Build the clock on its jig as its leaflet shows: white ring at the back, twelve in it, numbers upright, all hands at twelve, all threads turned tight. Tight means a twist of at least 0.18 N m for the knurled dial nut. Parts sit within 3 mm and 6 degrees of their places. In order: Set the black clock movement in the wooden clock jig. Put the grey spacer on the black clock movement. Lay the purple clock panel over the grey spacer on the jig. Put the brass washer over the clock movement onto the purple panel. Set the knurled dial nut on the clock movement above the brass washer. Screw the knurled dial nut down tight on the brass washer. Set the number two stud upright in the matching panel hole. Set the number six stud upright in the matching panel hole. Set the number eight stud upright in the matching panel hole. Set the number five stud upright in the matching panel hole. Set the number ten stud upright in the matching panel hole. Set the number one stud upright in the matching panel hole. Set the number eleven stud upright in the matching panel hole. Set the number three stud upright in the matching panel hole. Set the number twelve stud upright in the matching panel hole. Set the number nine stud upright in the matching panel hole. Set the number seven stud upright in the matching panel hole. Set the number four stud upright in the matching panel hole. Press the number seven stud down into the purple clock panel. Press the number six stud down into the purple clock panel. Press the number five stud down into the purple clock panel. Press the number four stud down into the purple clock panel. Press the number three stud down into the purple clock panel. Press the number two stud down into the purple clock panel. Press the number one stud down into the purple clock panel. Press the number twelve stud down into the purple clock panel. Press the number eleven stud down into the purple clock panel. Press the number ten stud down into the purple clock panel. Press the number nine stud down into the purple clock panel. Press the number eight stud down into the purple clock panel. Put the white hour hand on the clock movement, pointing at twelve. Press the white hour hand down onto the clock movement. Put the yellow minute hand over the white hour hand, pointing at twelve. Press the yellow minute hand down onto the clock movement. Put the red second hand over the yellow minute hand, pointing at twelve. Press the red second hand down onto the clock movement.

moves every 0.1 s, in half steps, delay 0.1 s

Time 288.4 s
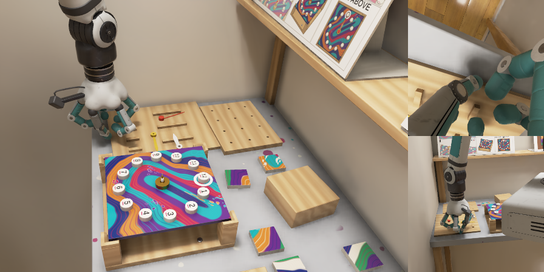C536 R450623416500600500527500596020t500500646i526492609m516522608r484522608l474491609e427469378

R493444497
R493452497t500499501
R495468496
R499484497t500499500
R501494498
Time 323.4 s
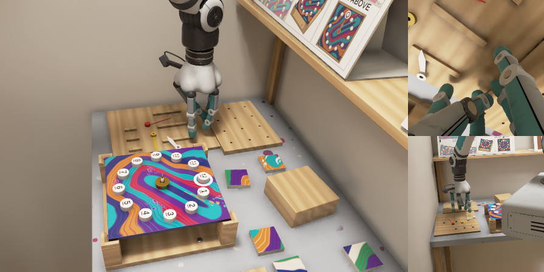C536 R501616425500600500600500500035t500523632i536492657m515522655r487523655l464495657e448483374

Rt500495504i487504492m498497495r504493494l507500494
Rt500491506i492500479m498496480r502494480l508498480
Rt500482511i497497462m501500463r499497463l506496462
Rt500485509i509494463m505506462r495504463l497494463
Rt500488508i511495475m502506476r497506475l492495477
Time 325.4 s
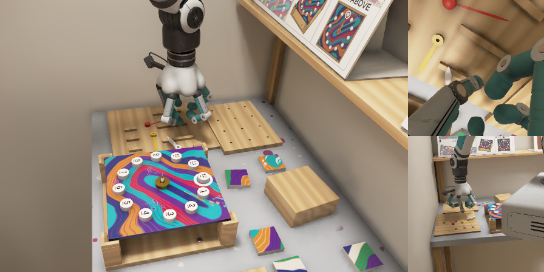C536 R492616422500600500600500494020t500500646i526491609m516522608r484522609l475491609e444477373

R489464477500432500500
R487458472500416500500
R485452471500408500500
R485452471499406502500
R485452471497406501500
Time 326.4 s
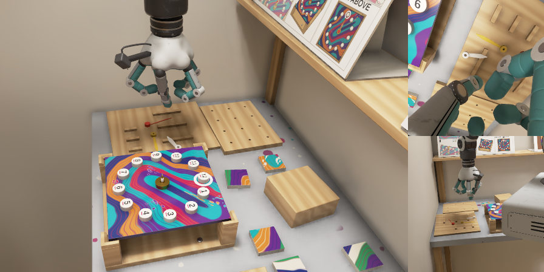C536 R485595408500600501511499599020t500500646i526491609m516522608r484522609l475491609e434459359

R485454471497406501500
R485454471498408499500
R488462474500424500500
R491472481500444500500
R495486491500470500500
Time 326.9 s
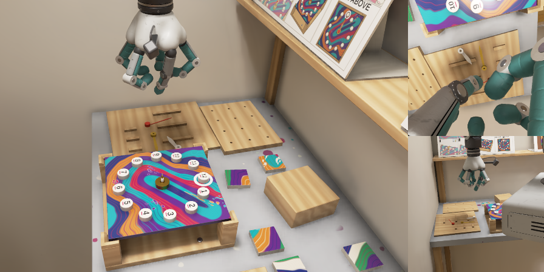C536 R482583401500600500435500576020t500500646i526491609m516522608r484522609l475491609e426451351

R497494496500490500500
hold
hold
R504510500
R507526503500502500500
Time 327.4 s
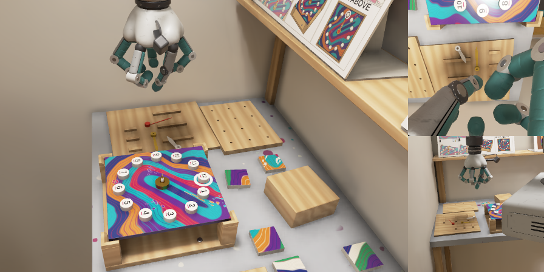C536 R481581400500600500425500566020t500500646i526491609m516522608r484522609l475491609e425450350

R516550508500506500500
R523570513500508500500
R528588515500510500500
R530594516500510500500
R528590515500510500500
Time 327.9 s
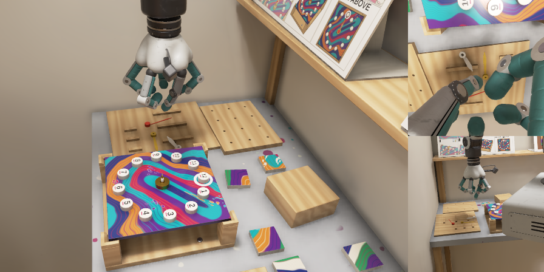C536 R486597403500600500429500570020t500500646i526491609m516522608r484522609l475491609e435459358

R524580514501508498500
R517556510503506499500
R508534506503504499500
R504514502
hold
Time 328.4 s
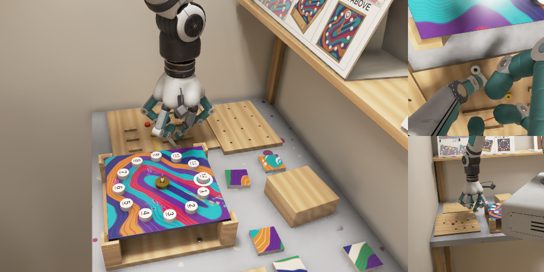C536 R492615407499600500434500575020t500500646i526491609m516522608r484522609l475491609e445472366

hold
hold
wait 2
R498506499
R498514499
R498520499
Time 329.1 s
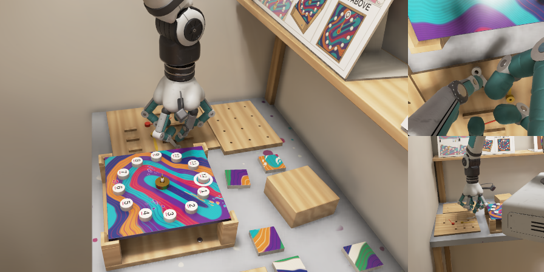C536 R492617407500600500434500575020t500500646i526491609m516522608r484522609l475491609e446472366

R498522499
R497518496
R499512497
R499506497
R500504500
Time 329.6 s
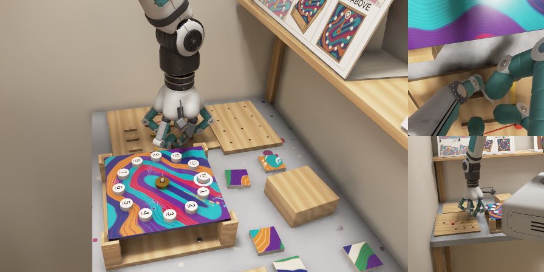C536 R492621407500600500434500575021t500501646i526491609m516522608r484522609l475491609e447476368

R505504503t500498501
R513504506
R521504512t500497502
R524502516
R524502516t500496503
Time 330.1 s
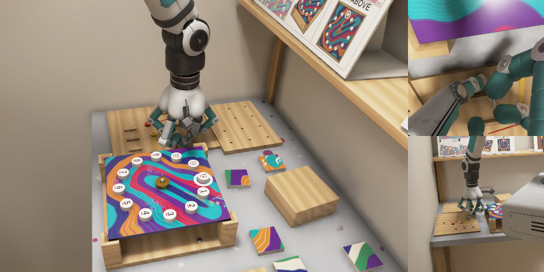C536 R495622409500600500434500575021t500501646i526491609m516522608r484522609l475491609e448477369

R524498516t500499501
R523496517t500501499
R523496517
R520498518
R519498520
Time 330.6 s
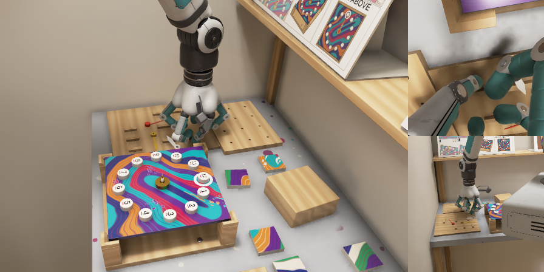C536 R502622414500600500434500575020t500500646i526491609m516522608r484522609l475491609e451482370

R510500520
R501500521
R493500523
R490500526
R492498527
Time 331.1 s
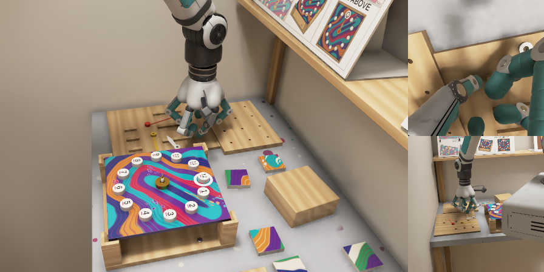C536 R503623420500600500434500575020t500500646i526491609m516522608r484522609l475491609e451485373

R494496528
R495496529
R496496527
R496498522
R496500518
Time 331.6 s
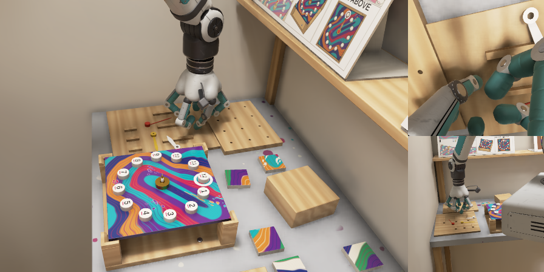C536 R502622428500600500434500575020t500500646i526491609m516522608r484522609l475491609e450488376

R496500509
hold
R498490499
R501478498
R501464498
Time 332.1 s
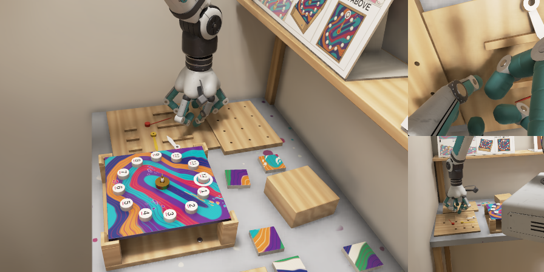C536 R501621430500600500434500575020t500500646i526491609m516522608r484522609l475491609e449489377

R499454497
R498460499
R498472499
hold
hold
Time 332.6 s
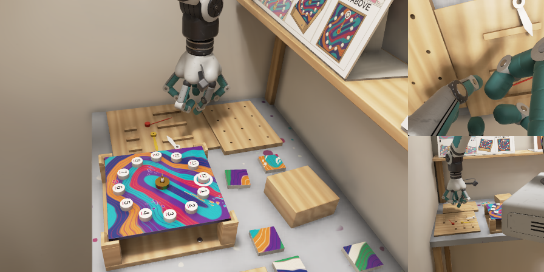C536 R501612430500600500434500575020t500500646i526491609m516522608r484522609l475491609e447483375

hold
hold
R482500491
R463504485
R433508477
R416512472
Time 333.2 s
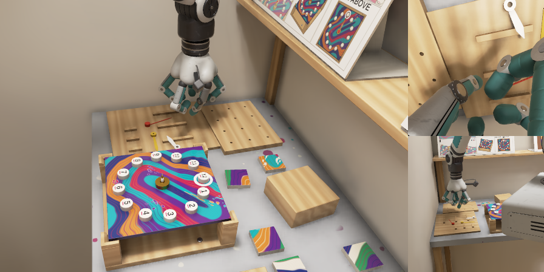C536 R498613428500600500434500575020t500500646i526491609m516522608r484522609l475491609e446481375

R425512476
R451508481
R476502491
hold
R499498497
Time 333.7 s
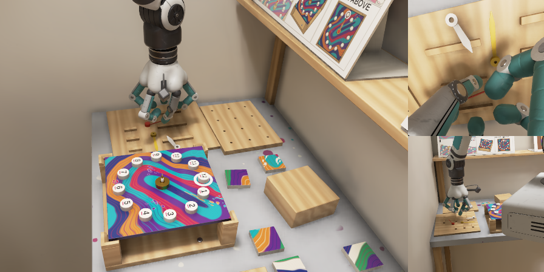C536 R482616423500600500434500575020t500500646i526491609m516522608r484522609l475491609e440474374

hold
R497498496498498499500
R490498493498484499500
R479498488500464500500
R466498482502440501500
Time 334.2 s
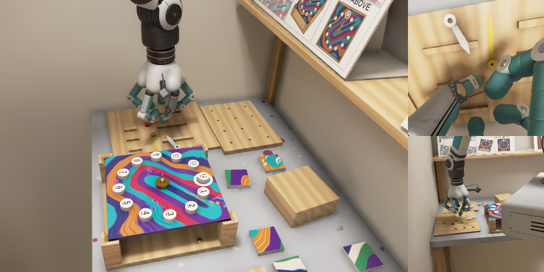C536 R481616423500600499428501569020t500500646i526491609m516522608r484522609l475491609e439474374

R456498477500426500500
R461498479500434500500
R472498485500452500500
R487500490500476500500
R495498496500492500500
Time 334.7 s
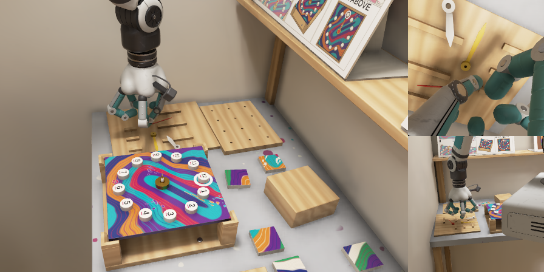C536 R472616418500600500403500522020t500500646i526491609m516522608r484522609l475491609e435470373

hold
hold
R503488493500506500500
R508472484500512500500
R514446471500522500500
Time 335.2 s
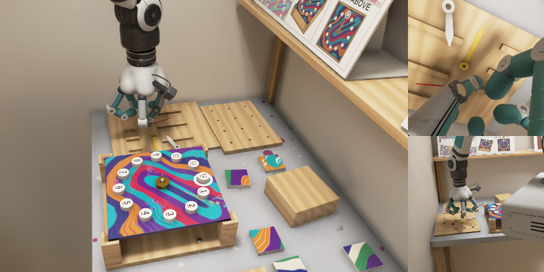C536 R472614417500600500403500524020t500500646i526491609m516522608r484522609l475491609e435469372

R519424460500530500500
R523410451500538500500
R527404448500540500500
R525406452500538500500
R520418457499534502500
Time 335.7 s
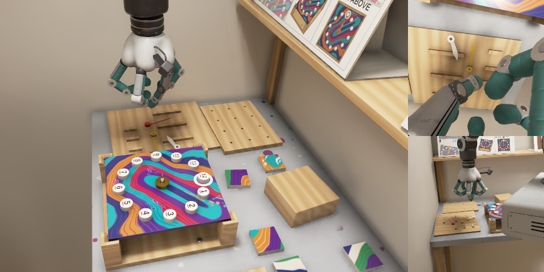C536 R478593406501600500415500552020t500500646i526491609m516522608r484522609l475491609e430456359

R515440467499526502500
R509462480497516501500
R504482491498508499500
R502494496500502500500
hold
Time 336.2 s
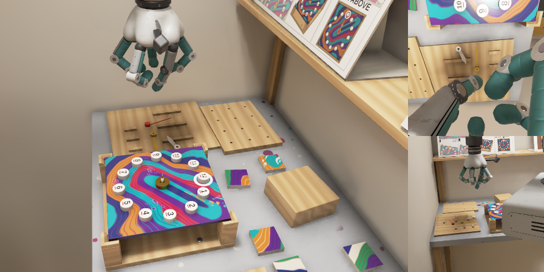C536 R481581400500600500425500566020t500500646i526491609m516522608r484522609l475491609e425450350

hold
R502510501500502500500
R507524503
R515548509500504500500
R521570512500508500500
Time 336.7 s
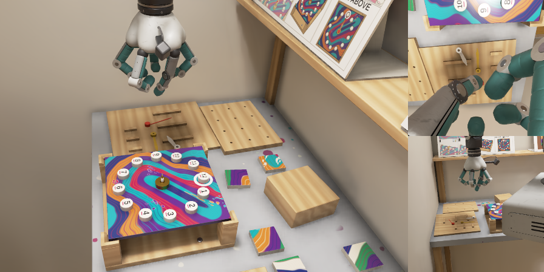C536 R482585401500600500426500567020t500500646i526491609m516522608r484522609l475491609e427451351

R526590515500510500500
R527596517501510498500
R525592516501510498500
R522580515501508498500
R517556510
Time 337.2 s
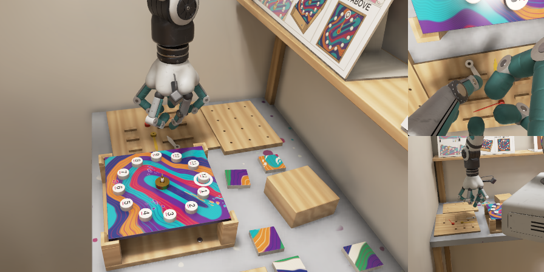C536 R489609406500600499432500573020t500500646i526491609m516522608r484522609l475491609e440465363

R511532505503504499500
R504512500
hold
R498498499
hold
hold
